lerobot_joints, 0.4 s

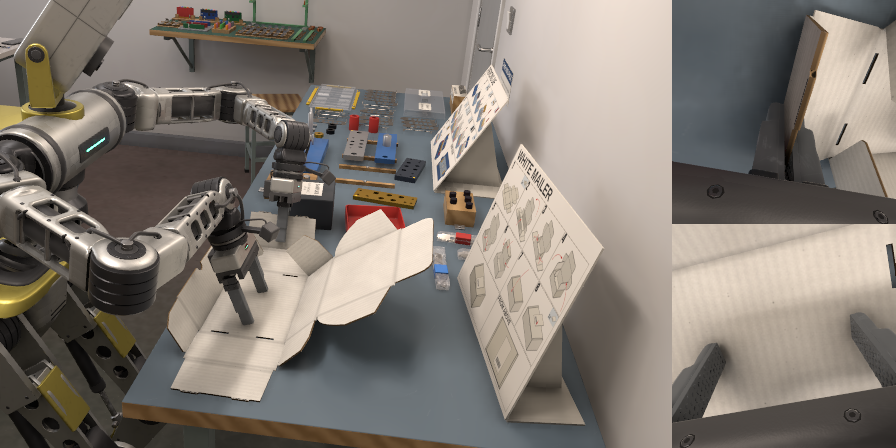R joints 80 31 -89 118 60 -89 87, 421 -73 17, 35 0 -94, -1 -100 0, 100. L joints 80 53 -82 107 97 -76 52, 426 153 40, -1 -34 -94, -2 -94 34, 2. Torso joints 353. Base. Camera 654 -1107 677, -8 90 -43, 99 12 7
{"right_j1.pos": 80.5, "right_j2.pos": 31.0, "right_j3.pos": -89.0, "right_j4.pos": 117.7, "right_j5.pos": 60.3, "right_j6.pos": -89.3, "right_j7.pos": 87.3, "right_grip.pos": 91, "left_j1.pos": 80.2, "left_j2.pos": 52.6, "left_j3.pos": -81.8, "left_j4.pos": 107.4, "left_j5.pos": 96.7, "left_j6.pos": -76.3, "left_j7.pos": 52.0, "left_grip.pos": 2, "t1.pos": 353.2, "forward.pos": 0.0, "left.pos": 0.0, "turn_left.pos": 0.0}

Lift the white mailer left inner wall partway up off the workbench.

{"right_j1.pos": 78.6, "right_j2.pos": 31.2, "right_j3.pos": -90.5, "right_j4.pos": 116.5, "right_j5.pos": 58.6, "right_j6.pos": -87.2, "right_j7.pos": 86.8, "right_grip.pos": 91, "left_j1.pos": 90.1, "left_j2.pos": 38.9, "left_j3.pos": -84.6, "left_j4.pos": 105.3, "left_j5.pos": 92.6, "left_j6.pos": -92.6, "left_j7.pos": 65.1, "left_grip.pos": 0, "t1.pos": 359.5, "forward.pos": -0.2, "left.pos": 0.0, "turn_left.pos": 0.0}
